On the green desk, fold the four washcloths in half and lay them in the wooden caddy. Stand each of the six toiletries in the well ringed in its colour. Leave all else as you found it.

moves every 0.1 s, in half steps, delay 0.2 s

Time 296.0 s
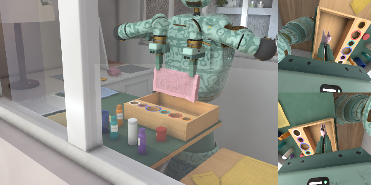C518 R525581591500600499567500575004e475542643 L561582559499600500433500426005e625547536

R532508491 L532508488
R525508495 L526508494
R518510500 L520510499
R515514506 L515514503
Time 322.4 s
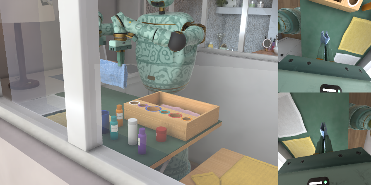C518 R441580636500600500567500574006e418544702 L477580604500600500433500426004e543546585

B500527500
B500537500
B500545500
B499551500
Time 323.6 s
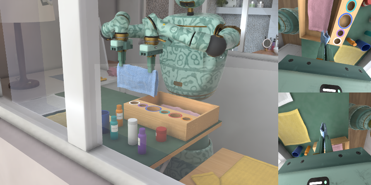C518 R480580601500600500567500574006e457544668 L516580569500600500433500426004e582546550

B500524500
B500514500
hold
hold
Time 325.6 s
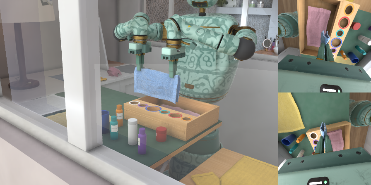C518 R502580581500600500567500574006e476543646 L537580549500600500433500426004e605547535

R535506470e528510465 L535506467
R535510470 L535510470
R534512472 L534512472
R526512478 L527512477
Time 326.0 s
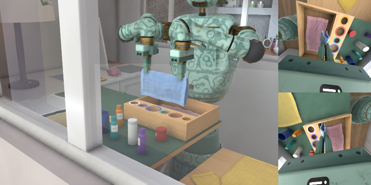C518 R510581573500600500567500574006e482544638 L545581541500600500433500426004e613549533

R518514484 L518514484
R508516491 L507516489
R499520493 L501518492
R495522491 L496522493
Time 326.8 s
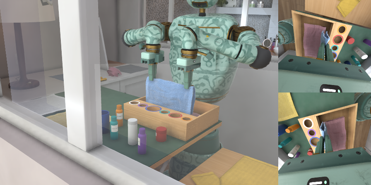C518 R515589566500600500567500574006e488549632 L550589534500600500433500426004e619555532

R496524495 L496524495
R499522498 L499522498
R500520500 L500520500
R501518502 L501518502e502522506
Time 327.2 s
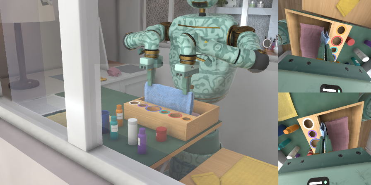C518 R513594564500600500567500574006e489553631 L549594532500600500433500426004e618559533

R501516502 L501516502
R504512505 L504514505
R506512508e500516503 L506510508
R509508511 L511508509
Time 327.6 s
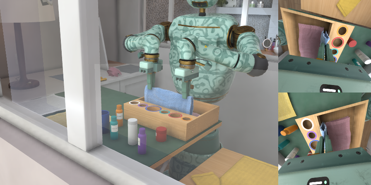C518 R513598564500600500567500574006e489556631 L549598532500600500433500426004e618563534

R512508514 L513508512
R511508517 L513508515
R511508517 L513508515
R513508515 L514508517
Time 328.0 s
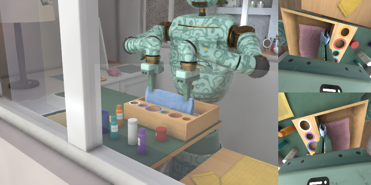C518 R515601566500600500567500574006e489558633 L550601534500600500433500426004e620565534

R514510517 L516510515
R516514518 L516514518
R516516518 L516516518
R516518518 L517518517
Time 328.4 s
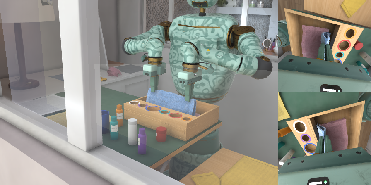C518 R518603569500600500567500574006e487559634 L553603537500600500433500426004e623566534

R517520520 L518520519
R517524520 L517522520
R517524520 L517524520
R518524521 L517524520
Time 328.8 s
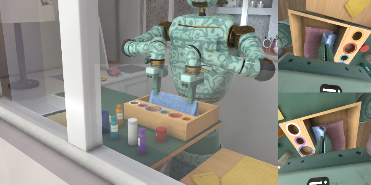C518 R521607573500600500567500574006e487562636 L557607541500600500433500426004e627569535

R518524521 L518524519
R517524520 L520524520e518522509
R517524520 L517522520
R517524520e502524509 L517524520
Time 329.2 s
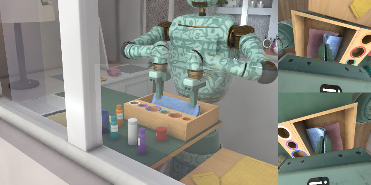C518 R525612577500600500567500574006e486566638 L560612545500600500433500426004e631572536

R517524520 L517524520
R517522520 L517522520
R516522518 L517522517
R514520517 L516520515
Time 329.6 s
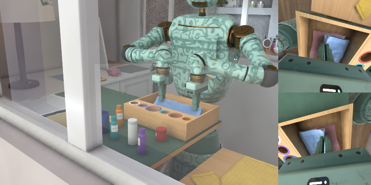C518 R528618581500600500567500574006e486570639 L564618549500600500433500426004e634576537

R513518515 L513518515
R513518515 L513518515
R512516514 L512516514
R509512511 L509512511
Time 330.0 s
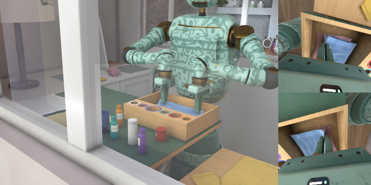C518 R531622584500600500567500574006e487573641 L567622552500600500433500426004e637578539

R506508508 L506508508
R504504505 L504504505
hold
hold
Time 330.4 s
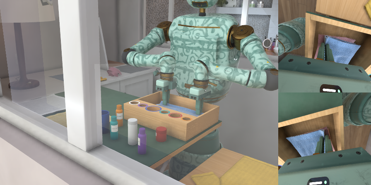C518 R533625586500600500567500574005e487575642 L569625554500600500433500426004e639580540

hold
R501500502500500500505 L503500500500498500510
L503500500500498500507
L500500500
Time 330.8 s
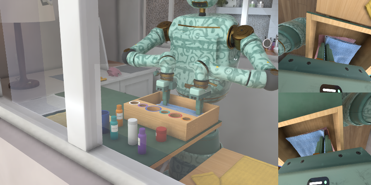C518 R533625587500600500567500574005e487575642 L569625555500600500433500426007e639580540

hold
hold
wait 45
R500500500500500500511 L501500502500500500511
hold
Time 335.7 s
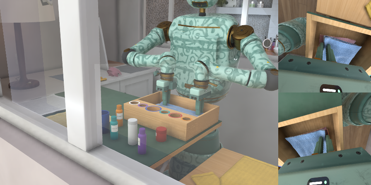C518 R533625587500600500567500574010e487575642 L569625554500600500433500425011e639580540

hold
L500498500
R500496503500500500504 L500496500500500500504
R500492503 L501494502
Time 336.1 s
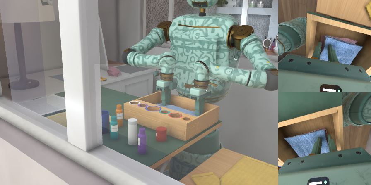C518 R533625587500600500567500574021e487576642 L569625555500600500433500425022e639580540

R501486502 L501488502
R501480502 L501478502
R501470502 L500470500
R500464500 L500464500
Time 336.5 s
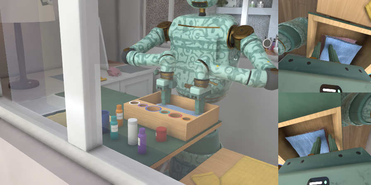C518 R534623587500600500567500574025e486574642 L569624555500600500433500425026e639579540

R500460500500500500503 L500458500500500500503
R501460502e495476494 L501458502
R497462500 L498462501500502500505
R492464496 L493466498
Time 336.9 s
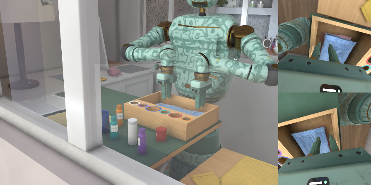C518 R534616587500600500567500574028e485569640 L569616555500600500433500425029e638574537

R485466492500500500508 L484468493500500500505e481484493
R478468490 L478468490e474486494
R473472489500500500503 L473472489500500500504
R468476487 L470476486
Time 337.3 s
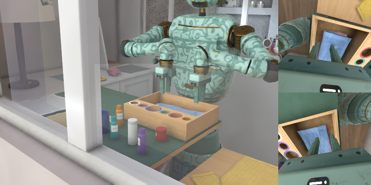C518 R531608586500600500567500574036e484563639 L567608554500600500433500426036e636569535

R467482486 L467482486
R464486486 L464486486
R460490484500500500504 L459490482500500500504
R455492481 L453492482
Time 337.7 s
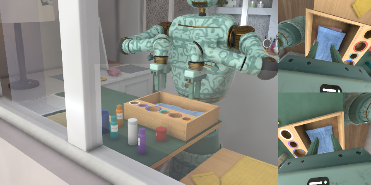C518 R525604583500600500567500574039e482560640 L560604551500600500433500426040e629567534

R452492480 L452492480
R453494482e498504504 L455494483
R461496485e500506503 L461494485
R470496489e500504500 L470496489
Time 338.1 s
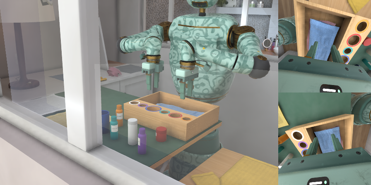C518 R515602579500600500567500574043e480559641 L551602547501600500433501426044e620565534

R481496493500500500503 L481498493498500501503
hold
hold
hold
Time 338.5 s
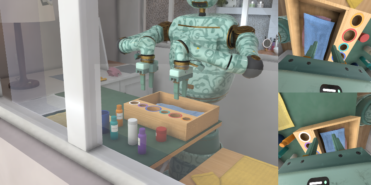C518 R509602577501600500567500574046e480560642 L545602544500600500433500426047e614565535

R501500502
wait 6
R501498502
hold
hold
hold
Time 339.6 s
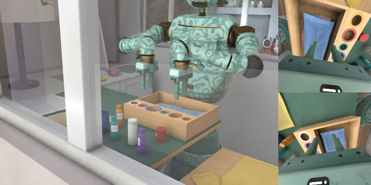C518 R509601577500600500567500574046e480560642 L545602545500600499433500426047e614565535

B501499500
B503496500
R500498500 B506493500
B509489500
B512485500
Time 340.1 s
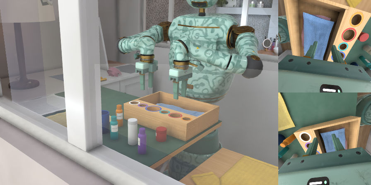C518 R508601577500600500567500574046e479560642 L544602545500600499433500426047e613565535

B515481500
B517477500
B519475500
B522473500
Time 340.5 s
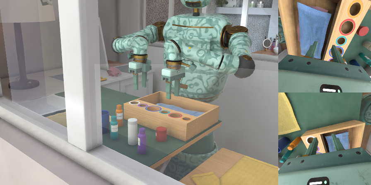C518 R499601577500600500567500574046e472559642 L535602545500600499433500426047e606565536

R500500500 B523471500
B524469501
B525469501
B525469500
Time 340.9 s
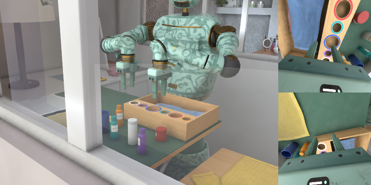C518 R484601578500600500567500574046e457559643 L520602546500600500433500426047e591565537

B525469500
B524469500
B523470500
B522472500
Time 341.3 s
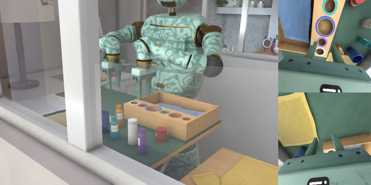C518 R467601579500600500567500574046e441560644 L503602547500600499433500426047e575565538

B520475500
B518478500
B515481500
B512484500
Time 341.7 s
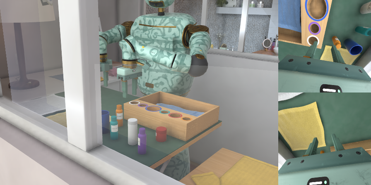C518 R453601580500600500567500574046e425560645 L488602548500600499433500426047e559565539

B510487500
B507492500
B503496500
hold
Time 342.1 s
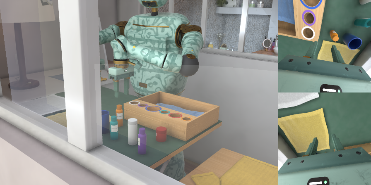C518 R444601581500600500567500574046e416560646 L480602549500600499433500426047e550565539

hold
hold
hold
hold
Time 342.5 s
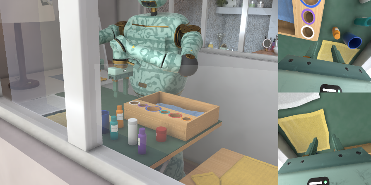C518 R444601581500600500567500574046e415560646 L480601549500600499433500426047e549565540

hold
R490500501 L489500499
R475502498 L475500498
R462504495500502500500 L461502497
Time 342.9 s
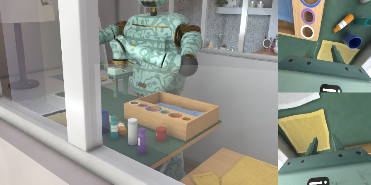C518 R444601581500600500567500574046e415560646 L480602549500600499433500426047e549565540

R456504495 L454504495500502500500
R452506493 L448506491
R449506493 L447506490
R453508490500502500500 L450508490
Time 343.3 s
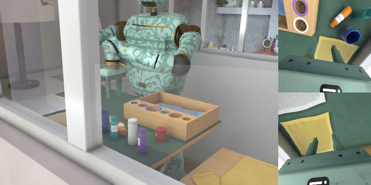C518 R436602580500600500567500574046e414560647 L471602548501600500432500426047e542565542

R458510488 L456508488498502501500
R464512486498502501500 L461510485
R467514486 L465514483500502503500
R469518485500502503500 L466520482
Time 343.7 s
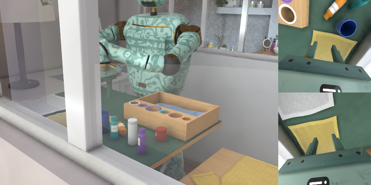C518 R426604577501600500568499573046e414561648 L461604545501600500432500427047e532566546

R470522483 L465524480500502500500e466516528
R473526484500502500500 L469526482
R474528485 L473528484498502501500
R481528487 L480528486
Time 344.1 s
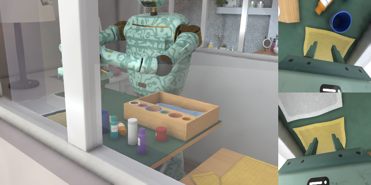C518 R419609574500600500569500572046e416563646 L453609541501600501431501428047e524568551

R487528490498502501500 L485528489
R491528492 L489528493
R493530495 L493530495
R496530495 L496532495
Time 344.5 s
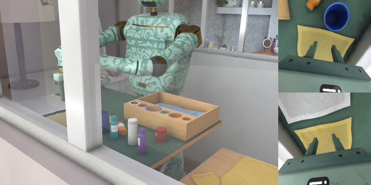C518 R415615571500600500570500571046e419566643 L449615538500600500430500428047e519570555

R497532497 L496534495
R499532498 L496532498
R499532498 L497530500
R499530498 L499528498
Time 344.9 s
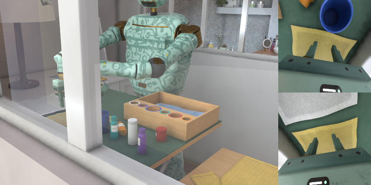C518 R414622570500600500570500572046e421569642 L448622537500600500430500428047e518572557

R500524500 L500526500
R500522500 L500524500
R501520502 L500520500
R501518502 L502518499
